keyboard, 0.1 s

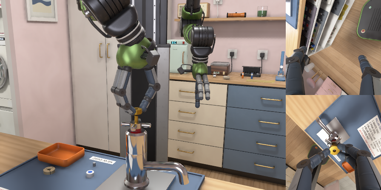R -13 165 605, 0 100 0, -85 0 -53, 17, tips 0 -16 145, 12 18 146, -12 17 146. L 214 253 1007, -2 90 -44, 3 44 90, 126, tips 0 75 145, 12 -74 147, -12 -74 147. Base. Camera 375, 0 22 97, 100 0 0

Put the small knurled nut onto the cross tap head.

R> f3 w1 x15
